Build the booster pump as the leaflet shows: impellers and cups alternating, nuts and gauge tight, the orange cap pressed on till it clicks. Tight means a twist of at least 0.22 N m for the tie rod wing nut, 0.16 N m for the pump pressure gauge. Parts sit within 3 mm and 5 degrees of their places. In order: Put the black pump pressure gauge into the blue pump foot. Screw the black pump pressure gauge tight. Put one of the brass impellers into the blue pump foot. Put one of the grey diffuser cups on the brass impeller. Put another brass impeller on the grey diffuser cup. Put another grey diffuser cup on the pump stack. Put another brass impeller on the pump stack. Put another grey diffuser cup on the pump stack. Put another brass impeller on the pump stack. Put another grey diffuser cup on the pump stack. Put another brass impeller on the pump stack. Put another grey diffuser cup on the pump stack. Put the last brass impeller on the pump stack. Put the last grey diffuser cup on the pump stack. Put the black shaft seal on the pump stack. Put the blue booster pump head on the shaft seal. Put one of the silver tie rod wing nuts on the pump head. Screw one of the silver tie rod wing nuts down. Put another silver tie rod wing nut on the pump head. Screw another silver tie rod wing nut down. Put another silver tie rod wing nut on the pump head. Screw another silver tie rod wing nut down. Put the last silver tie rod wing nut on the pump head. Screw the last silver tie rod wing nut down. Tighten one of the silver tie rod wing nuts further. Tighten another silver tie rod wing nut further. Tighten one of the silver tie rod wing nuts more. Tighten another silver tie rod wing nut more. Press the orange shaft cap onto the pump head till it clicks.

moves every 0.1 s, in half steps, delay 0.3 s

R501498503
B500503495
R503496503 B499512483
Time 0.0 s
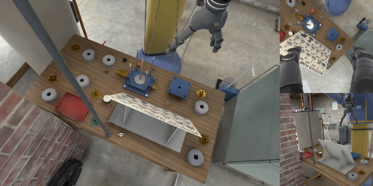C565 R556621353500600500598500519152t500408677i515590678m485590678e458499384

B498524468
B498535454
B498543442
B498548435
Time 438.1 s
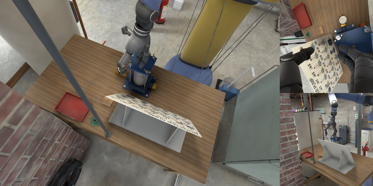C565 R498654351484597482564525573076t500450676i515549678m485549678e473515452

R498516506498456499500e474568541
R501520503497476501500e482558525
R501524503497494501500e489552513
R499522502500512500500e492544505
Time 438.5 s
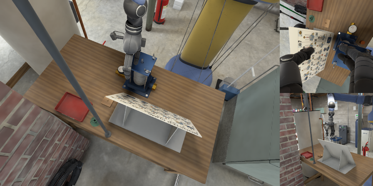C565 R497655351496597476516525596076t500450676i515549678m485549678e466525465

R495516502500526500500
R490514505498540499500
R486512508498552499500i500505502
R486510508498554499500i500508502
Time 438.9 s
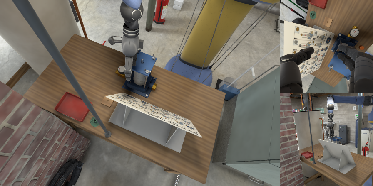C565 R495660351497597475512525596075t500450676i515546677m485549678e463535467

R488508508497550501500i500510503
R493508508497540501500i500512503e502506490
R498508506497526501500i500514502e502500494
R503508503497516501500i500516502e500504500
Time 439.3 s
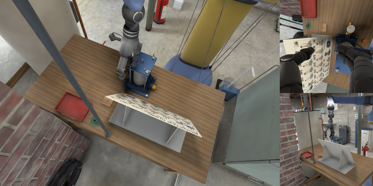C565 R492660352490597478541524588072t500450676i515541676m485549678e464536465

Ri500517501m500498499
R507508503495504502500i500519501
R507508503i500520501
Ri500521501m500497500
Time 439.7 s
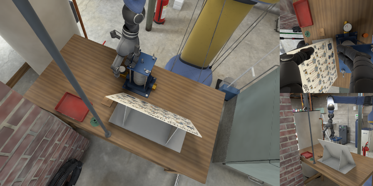C565 R489660353486597481558523578073t500450676i515541678m485550678e465536463

R507508505497512503500i500522500
R503508508497526503500i500523500
R501508509497534501500i500524500m500496500
R500508511497536501500i500525499
